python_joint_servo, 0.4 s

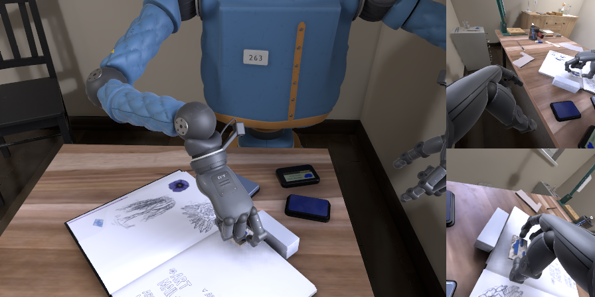R joints 70 30 -63 91 -129 64 -159, 629 -92 38, 1 1 -100, 83 56 1, 27, tips 17 16 108, 27 76 109, 6 44 65, -13 41 58. L joints 54 62 -44 110 82 -51 45, 554 221 114, -12 -63 -77, -99 9 9, 53, tips 17 1 124, 28 -93 125, 6 -44 75, -13 -40 66. Torso joints 243. Camera 1109 -91 570, -82 -4 -58, -4 100 -1
right.servo_j([1.217, 0.519, -1.105, 1.594, -2.257, 1.114, -2.772])
right.gripper.move(0.027)
right.move_thumb(0.017, 0.016, 0.108)
right.move_index(0.027, 0.076, 0.109)
right.move_middle(0.006, 0.044, 0.065)
right.move_ring(-0.013, 0.041, 0.058)
left.servo_j([0.943, 1.080, -0.776, 1.918, 1.423, -0.893, 0.792])
left.gripper.move(0.053)
left.move_thumb(0.017, 0.001, 0.124)
left.move_index(0.028, -0.093, 0.125)
left.move_middle(0.006, -0.044, 0.075)
left.move_ring(-0.013, -0.040, 0.066)
torso.move(0.243)

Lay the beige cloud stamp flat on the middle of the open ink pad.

right.servo_j([1.240, 0.523, -1.098, 1.607, -2.238, 1.140, -2.767])
right.gripper.move(0.013)
right.move_thumb(0.018, 0.024, 0.107)
right.move_index(0.027, 0.069, 0.107)
right.move_middle(0.006, 0.045, 0.064)
right.move_ring(-0.013, 0.042, 0.057)
left.gripper.move(0.052)
left.move_index(0.028, -0.094, 0.125)
left.move_middle(0.006, -0.044, 0.074)
